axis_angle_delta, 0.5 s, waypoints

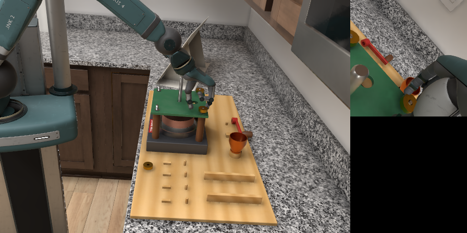R 143 572 1091, 0 0 -100, 17 98 0, 21, tips 16 22 125, 16 74 126, 7 44 74. Base. Camera 980 179 1556, -82 31 -49, 31 95 8

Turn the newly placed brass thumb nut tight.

position: 2.9 2.2 -0.2; rotation: 0.02 0.03 -1.00 2.2; gripper: 1.9; thumb: 0.0 0.1 0.0; index: -0.2 -0.3 0.0; middle: 0.0 0.0 0.0
base: 0.0 0.0 -0.1
